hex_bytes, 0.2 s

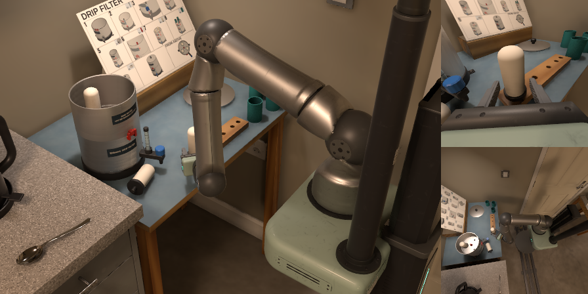R -82 983 1248, -22 27 94, 97 0 23, 60. Base. Camera 1809, -1 61 79, 100 1 0

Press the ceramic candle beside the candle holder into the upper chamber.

9A27FD78980080080074E800800800
